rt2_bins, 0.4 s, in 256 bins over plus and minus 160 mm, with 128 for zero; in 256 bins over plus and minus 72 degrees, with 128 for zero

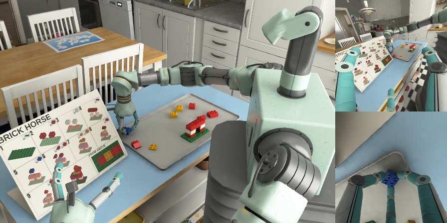R 590 -359 854, 0 -1 -100, -6 -100 1, 32, tips 0 -23 146, 21 11 146, -21 11 146. L 487 233 1116, 11 -98 -14, -91 -16 38, 142, tips 0 82 147, 71 -41 147, -71 -41 147. Base. Camera 203 729 1676, 15 -83 -54, -98 -19 1

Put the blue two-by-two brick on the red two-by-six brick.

0 70 116 151 129 128 116 225 128 128 128 128 128 128 128 128 128 128 128 128 128 128 128 0 128 128 128 128 128 128 128 128 128 128 128 128
